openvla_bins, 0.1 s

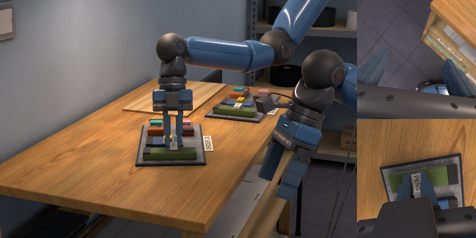R -12 53 1306, 2 100 -3, -100 2 0, 17. L 182 118 1015, -35 92 16, -16 -23 96, 94. Base. Camera 512, -2 -95 -31

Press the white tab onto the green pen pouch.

128 128 128 128 128 128 75 128 128 128 128 128 128 255 128 128 128
